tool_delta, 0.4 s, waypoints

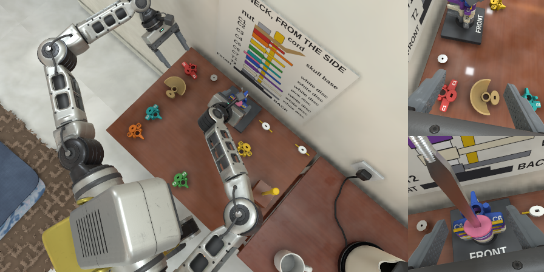R 120 980 355, 47 69 55, 76 0 -65, 80. L -91 930 500, 49 73 -47, -69 0 -73, 80. Base. Camera 1117, 0 97 23, 100 0 0

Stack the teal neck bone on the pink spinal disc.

R500500487502501499500 L500504503497500503503 B500500500
